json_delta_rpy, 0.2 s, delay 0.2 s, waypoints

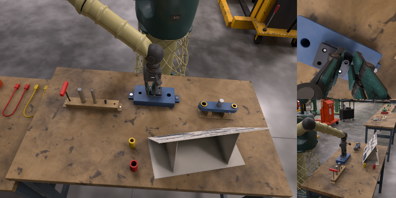R 630 -207 954, 0 0 -100, -3 -100 0, 19. Camera 1292 -349 1744, -60 12 -79, 13 99 6

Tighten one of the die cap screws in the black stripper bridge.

{"arm": {"position": {"x": 0.2, "y": 0.7, "z": 0.3}, "rotation": {"roll": 0.0, "pitch": 0.0, "yaw": 46.4}}}
